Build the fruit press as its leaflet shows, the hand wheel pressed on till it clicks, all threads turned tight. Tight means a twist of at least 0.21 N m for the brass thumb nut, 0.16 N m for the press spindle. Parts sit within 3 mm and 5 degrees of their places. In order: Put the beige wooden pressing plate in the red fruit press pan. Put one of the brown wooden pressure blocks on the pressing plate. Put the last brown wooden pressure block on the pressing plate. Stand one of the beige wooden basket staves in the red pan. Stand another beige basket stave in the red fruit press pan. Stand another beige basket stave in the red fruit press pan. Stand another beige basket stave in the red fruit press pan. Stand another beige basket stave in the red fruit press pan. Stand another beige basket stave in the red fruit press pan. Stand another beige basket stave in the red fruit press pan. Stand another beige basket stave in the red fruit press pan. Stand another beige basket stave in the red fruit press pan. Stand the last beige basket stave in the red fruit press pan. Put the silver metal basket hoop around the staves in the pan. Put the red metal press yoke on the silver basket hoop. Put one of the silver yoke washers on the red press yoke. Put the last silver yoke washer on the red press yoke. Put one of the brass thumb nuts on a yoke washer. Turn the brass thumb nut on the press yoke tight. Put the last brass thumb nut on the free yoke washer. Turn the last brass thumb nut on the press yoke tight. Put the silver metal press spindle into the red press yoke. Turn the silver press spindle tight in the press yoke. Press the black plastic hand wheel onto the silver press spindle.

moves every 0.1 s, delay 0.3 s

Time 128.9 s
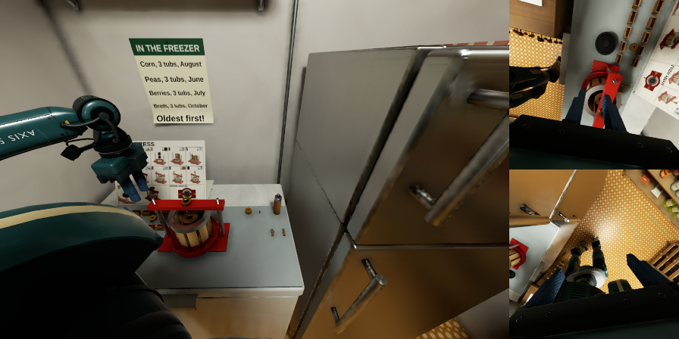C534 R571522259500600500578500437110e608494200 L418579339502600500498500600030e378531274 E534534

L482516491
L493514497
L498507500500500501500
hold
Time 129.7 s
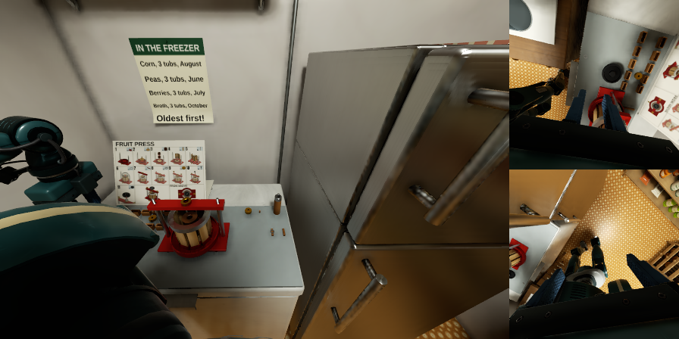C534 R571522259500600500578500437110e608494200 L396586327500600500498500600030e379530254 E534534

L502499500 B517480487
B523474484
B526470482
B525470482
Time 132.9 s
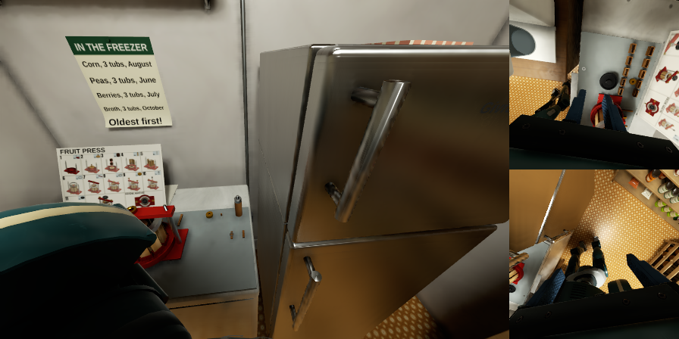C534 R571522259500600500578500437110e608494200 L341579309501600500498500600030e380533247 E534534

L487516498
L496511500
hold
hold
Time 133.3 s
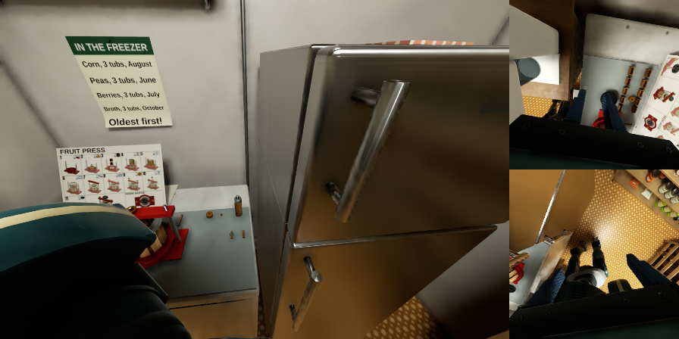C534 R571522259500600500578500437110e608494200 L326583304501600500498500600030e379534252 E534534

L501500501
hold
B502496500
B506488501
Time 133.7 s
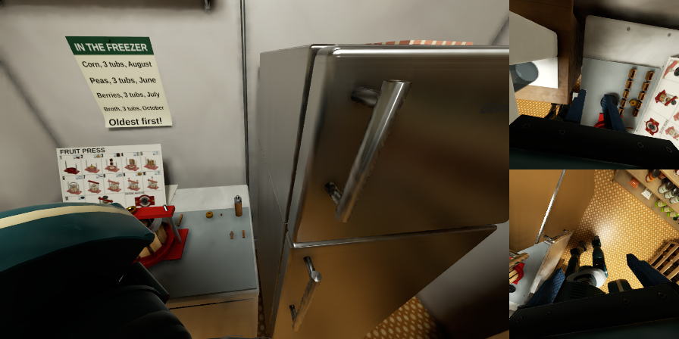C534 R571522259500600500578500437110e608494200 L325586304500600500498500600030e379535252 E534534

B511480501
B515475501
B517471502
B518470502
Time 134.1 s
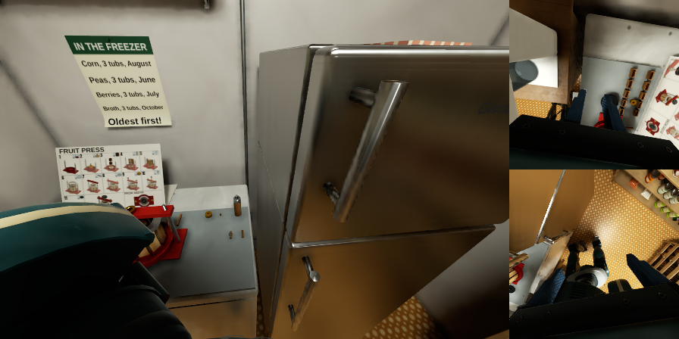C534 R571521259501600500578499437110e611494200 L325586304501600500498500600030e381535252 E534534

B517471502
B514475501
B511480501
B507488501
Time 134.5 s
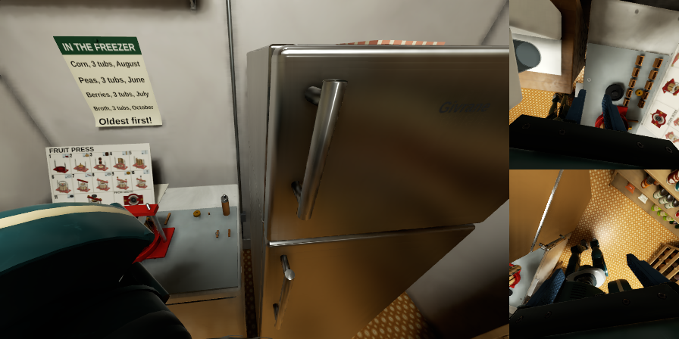C534 R571522259500600500578500437110e608494200 L325586304500600500498500600030e379535252 E534534

L498501500
hold
hold
hold
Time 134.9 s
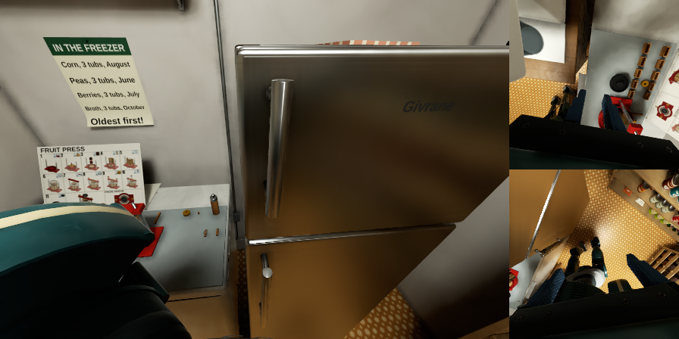C534 R571522259500600500578500437110e608494200 L325585304500600500498500600030e378535252 E534534

hold
hold
hold
hold
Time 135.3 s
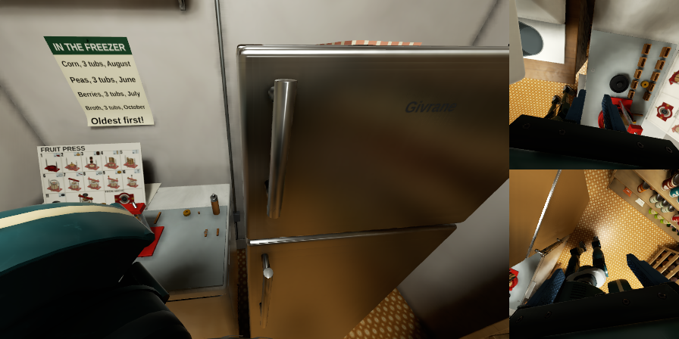C534 R571522259500600500578500437110e608494200 L325586304500600500498500600030e379535252 E534534

hold
L500499500
L500493500
L500488500500499500500
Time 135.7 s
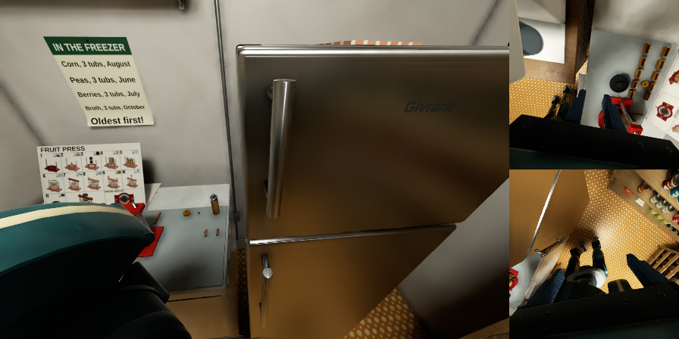C534 R571522259500600500578500437110e608494200 L325586304500600500498500600030e379535252 E534534

L501496500500495500500
L501511499500492500500
L500531499500488500500
L500546499500484500500
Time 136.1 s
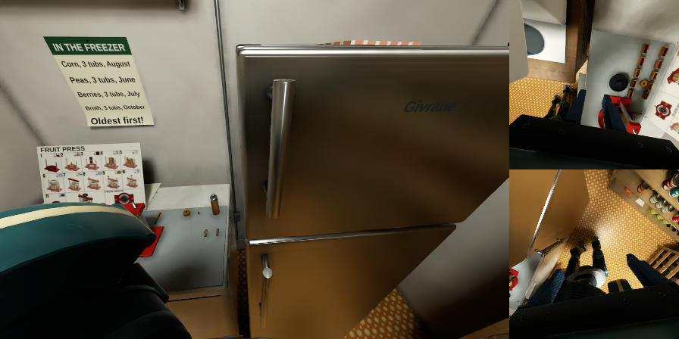C534 R571522259500600500578500437110e608494200 L325583304500600500497500600030e379534253 E534534

L501555499500481500500e499526497
L501558499500480500500e500529500
L501560499500480500500e500529503
L501559499500481500500e501530505
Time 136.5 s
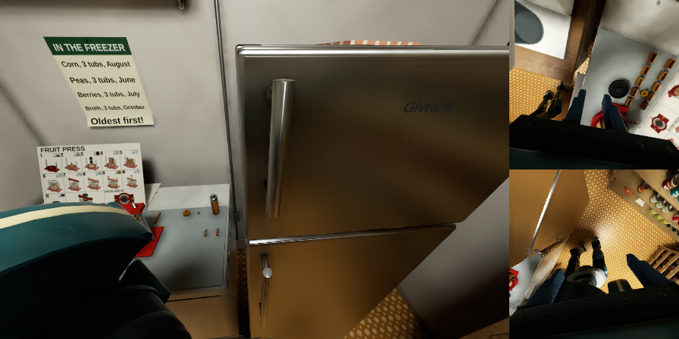C534 R571522259500600500578500437110e608494200 L325595304500600500479500598030e378539252 E534534

L501557499500484500500
L501551500500488501500
L500538500500494501500
L500524500
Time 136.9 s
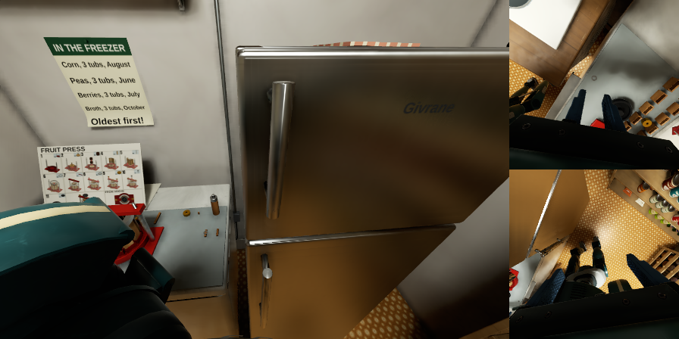C534 R571522259500600500578500437110e608494200 L326625303501600500448501585030e379555254 E534534

L500511500
L500503500
hold
hold
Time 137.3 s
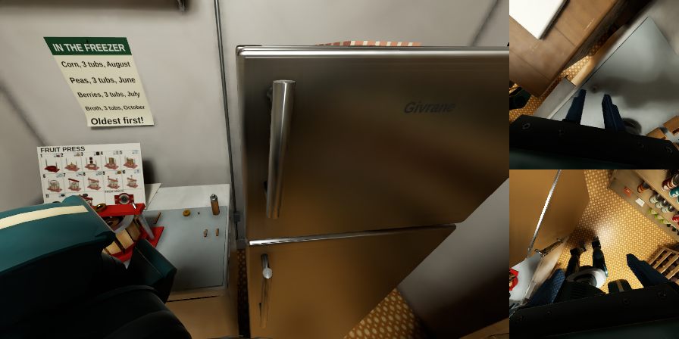C534 R571522259500600500578500437110e608494200 L326640303500600499441501581030e379561256 E534534

hold
hold
L499500499
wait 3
L500505500
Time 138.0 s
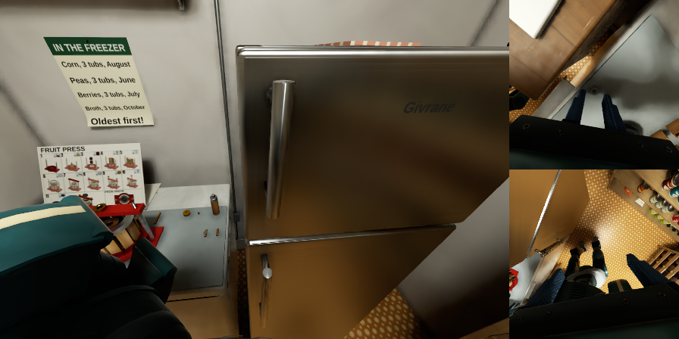C534 R571522259500600500578500437110e608494200 L326640303500600499442501581030e379561257 E534534

L500510500500499500500
L500511501
L500510501
L500507500
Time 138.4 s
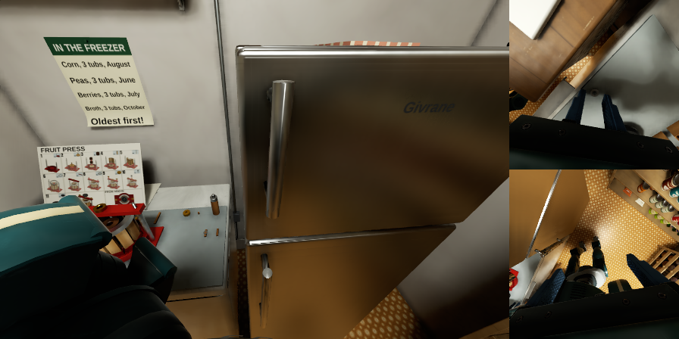C534 R571522259500600500578500437110e608494200 L326642303500600499441501581030e379562257 E534534

L500502500500500500470
hold
hold
hold
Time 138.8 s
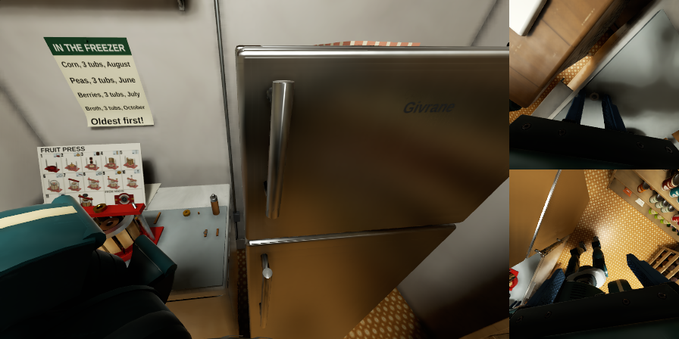C534 R571522259500600500578500437110e608494200 L326645303500600499441500581025e380564258 E534534

L500499500
L500491500
L501480502e499492493
L508466511
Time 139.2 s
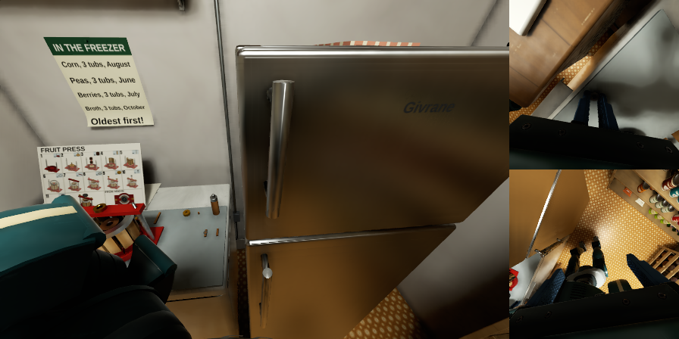C534 R571522259500600500578500437110e608494200 L326645303500600499441501581015e380564258 E534534

L516455522
L522452529500500499500
L524453533e497480505
L525454535
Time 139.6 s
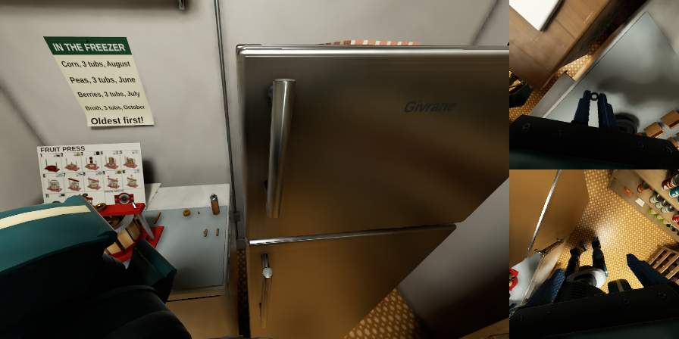C534 R571522259500600500578500437110e608494200 L328633307500600500441500581015e379559256 E534534

L525454535
L525454534500501500500
Re499500500 L525454535e498485519
L523456533
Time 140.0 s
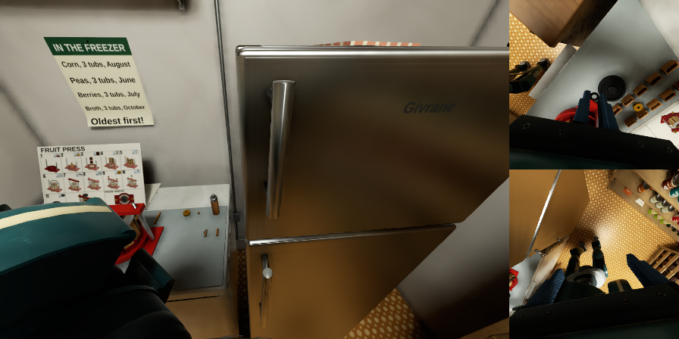C534 R571522259500600500578500437110e608494200 L339612322500600500441500581015e377549258 E534534

L521460531
L518475525
L513491518
L506507509
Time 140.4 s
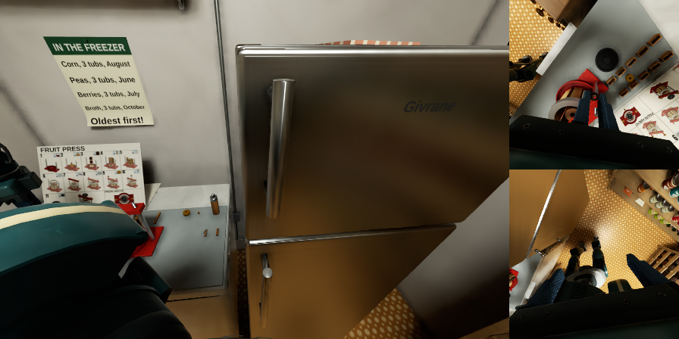C534 R571522259500600500578500437110e608494200 L350590338500600500442500581015e377540268 E534534

L501516503
L500512500
L500504500
hold
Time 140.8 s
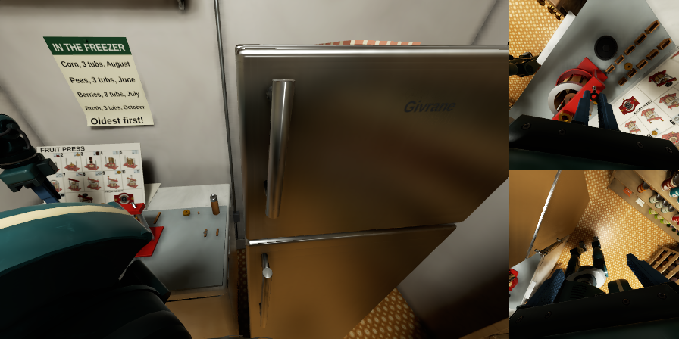C534 R571522259500600500578500437110e608494200 L354590343500600500441500581015e377539272 E534534

hold
L500503501
L501505501e500504500
L501506501e500506499
L500507500
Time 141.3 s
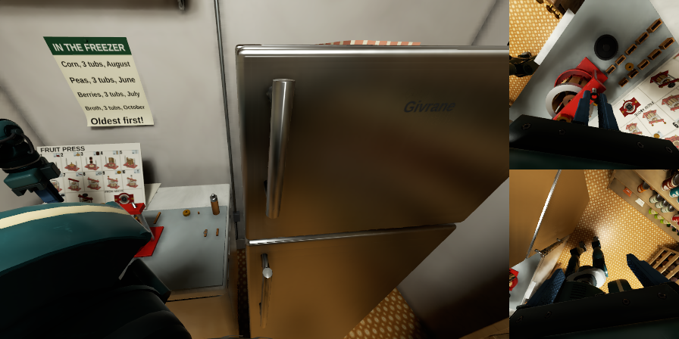C534 R571522259500600500578500437110e608494200 L354592343500600500441500581015e377540272 E534534

L500510500
L500511500
L500512501
L500514501
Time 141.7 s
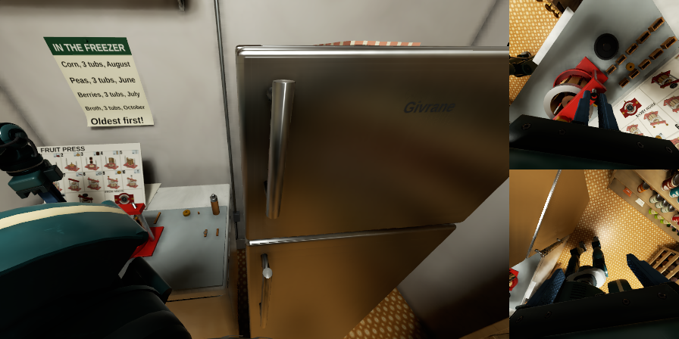C534 R571522259500600500578500437110e608494200 L354595343500600500441500581015e377541272 E534534

hold
hold
L500511500
hold
